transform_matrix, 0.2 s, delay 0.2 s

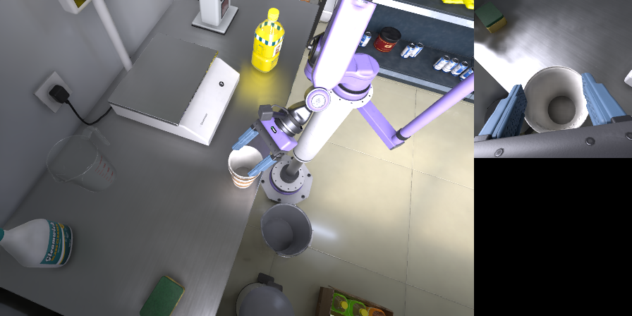R 463 133 152, 74 5 -67, 7 -100 0, 71. Camera 614 339 705, -21 -36 -91, -90 43 5
matrix: 0.669 0.068 0.740 0.463 0.043 -0.998 0.052 0.133 0.742 -0.003 -0.670 0.152; gripper: 0.071

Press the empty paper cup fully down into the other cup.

matrix: 0.687 0.068 0.724 0.461 0.042 -0.998 0.053 0.132 0.726 -0.006 -0.688 0.172; gripper: 0.094
